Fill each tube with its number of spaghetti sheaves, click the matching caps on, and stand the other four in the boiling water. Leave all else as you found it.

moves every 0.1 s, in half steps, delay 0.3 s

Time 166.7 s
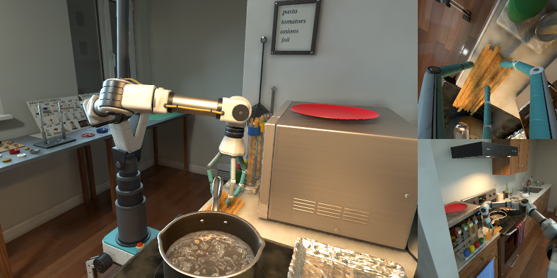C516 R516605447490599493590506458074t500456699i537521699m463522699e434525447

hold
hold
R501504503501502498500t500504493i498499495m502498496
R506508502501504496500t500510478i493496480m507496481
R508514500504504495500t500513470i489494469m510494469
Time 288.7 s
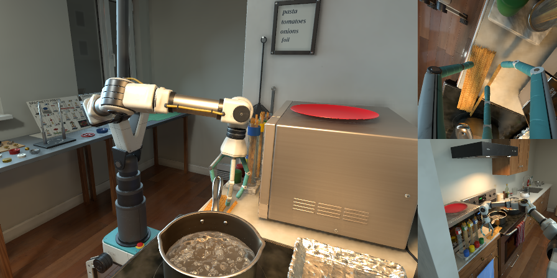C516 R517606445490599494585505448074t500456700i538522699m462522700e435525448

R509514499504496495500t500512469i490494470m510494469
R511514499t500511476i491495479m508495477
R511514499502496494500t500511489i492495491m508495489
R513512500502496494500t500510498i492495498m508495498
R511514499504496495500t500505499i495497499m505497499
R511514499504496495500i499500500m501500500
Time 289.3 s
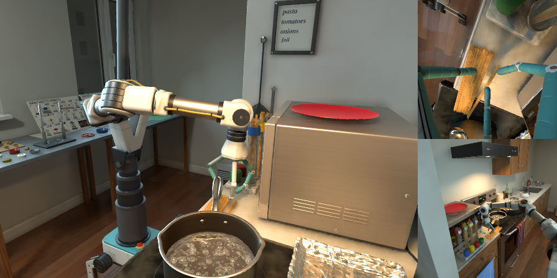C516 R519609444492600496586505449043t500472668i524514669m476514669e435527447

R511516499504496495500t500504498i495498498m504498498
R511514499502496494500t500502500i499499500m502499500
R511514499502496494500t500503499i496498498m504498498
R511514499502496494500t500499501i501501501m500500501
R511514499504496495500i501501501
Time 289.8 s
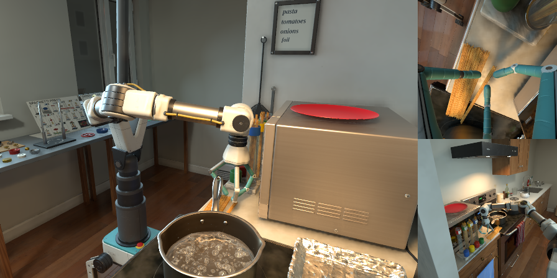C516 R522612444496600498588503452024t500481666i515509667m483509667e435530447

R511514499504496495500
R506514500
R504516501
R499516502
R499512502
